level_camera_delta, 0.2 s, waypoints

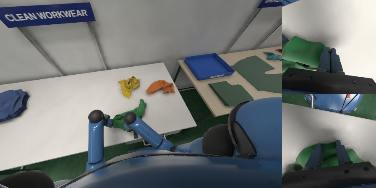R -65 782 219, 0 100 1, -84 0 -54, 36. L -232 730 232, 4 99 12, -97 1 23, 7. Base. Head -12 55. Camera 1617, 0 82 57, 100 0 0

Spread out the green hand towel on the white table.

R503503498499500500490 L500500500500500500498 B500500500
